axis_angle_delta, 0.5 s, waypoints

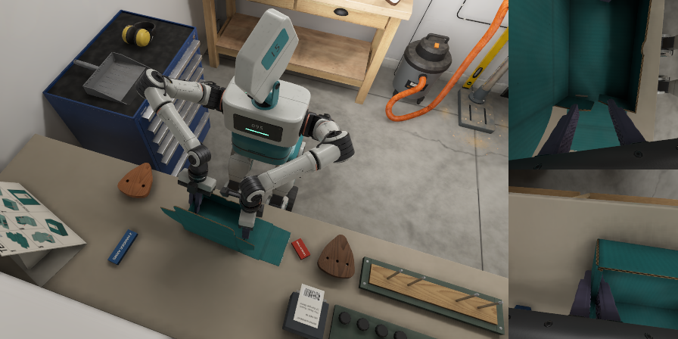R 500 -128 27, 37 -4 -93, 4 100 -2, 8. L 518 95 80, 8 -1 -100, -98 -16 -8, 55. Base. Camera 908 228 1151, -50 -15 -85, -33 94 3

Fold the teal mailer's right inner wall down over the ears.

right position: 0.2 0.3 -0.3; rotation: 0.91 -0.16 0.38 1.0; gripper: 0.0
left position: 0.1 0.0 2.1; rotation: -0.03 -0.05 -1.00 1.9; gripper: 5.6
base: 0.0 0.0 0.0
